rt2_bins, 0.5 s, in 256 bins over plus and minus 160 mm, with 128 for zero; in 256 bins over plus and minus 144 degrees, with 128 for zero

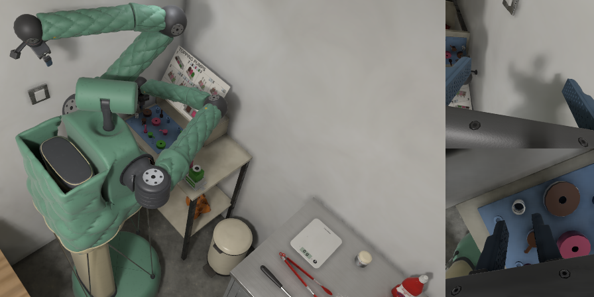R 498 453 93, 3 17 -99, 99 -14 0, 29. L 8 366 748, 23 51 -83, -12 86 50, 110. Base. Camera -418 -879 1713, 52 38 -76, 72 -68 15

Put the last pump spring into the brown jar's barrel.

0 128 133 112 128 128 128 187 128 127 128 128 128 128 0 128 128 128
